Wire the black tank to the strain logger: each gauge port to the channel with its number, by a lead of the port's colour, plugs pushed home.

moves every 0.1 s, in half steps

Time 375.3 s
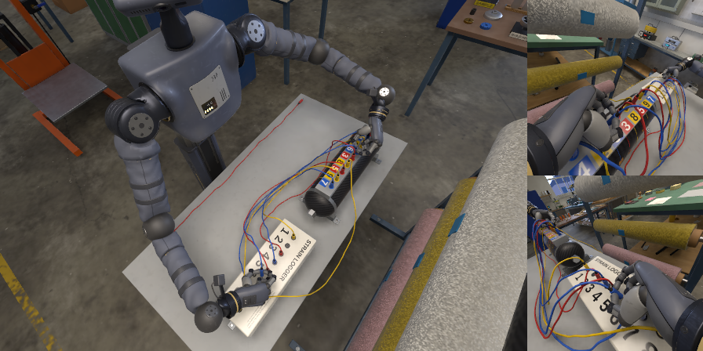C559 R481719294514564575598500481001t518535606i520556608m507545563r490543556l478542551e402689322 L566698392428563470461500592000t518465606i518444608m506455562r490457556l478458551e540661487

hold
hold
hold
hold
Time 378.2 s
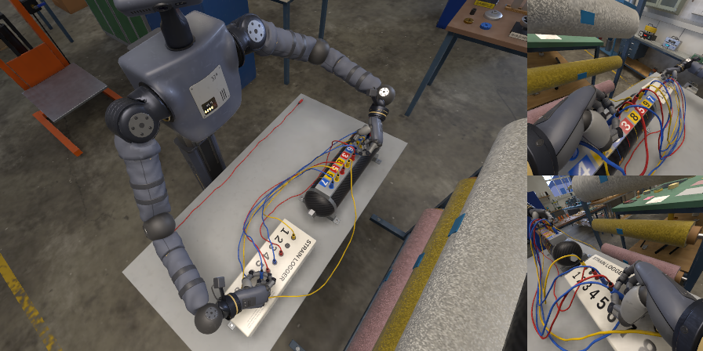C559 R480722293515564576598500481000t517536606i518556608m507545563r490544556l478542551e402689322 L566698392428563470461500592000t518465606i518444608m506455562r490457556l478458551e540661487

hold
hold
R499506498
hold
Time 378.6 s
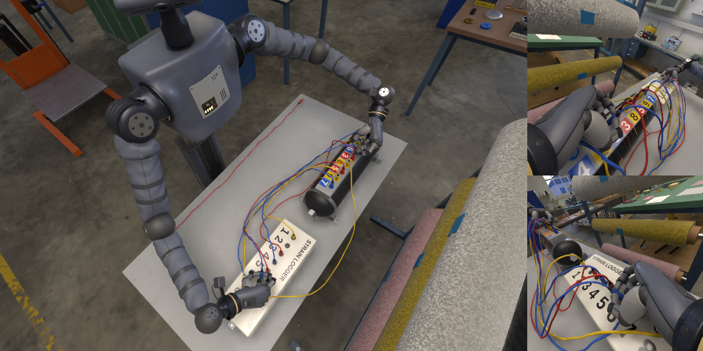C559 R480722293515564575598500481000t518536606i518556608m507545563r490544556l478542551e402689322 L566698392428563470461500592000t518465606i518444608m506455562r490457556l478458551e540661487

hold
hold
hold
hold
R498504494504500499500t502517490i504484489 Lt502483490i504516489
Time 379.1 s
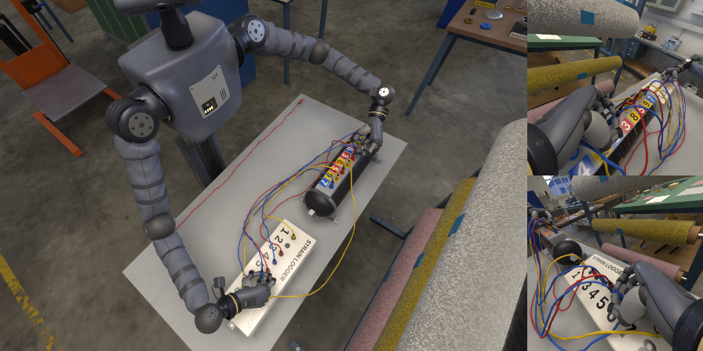C559 R480723293515564576598500481000t518536606i518556608m507545563r490544556l478542551e402689322 L566698392428563470461500592000t518465606i518444608m506455562r490457556l478458551e540661487

R499502491506500498500t503521487i505480486 Lt503479487i505520486
R498502489506500498500t503522486i505480485 L506500501499500503500t503478486i505520485
R495502486508500497500 L509500503499500506500
R496502483509500499500i505479485 L512500504497500507500i505521485
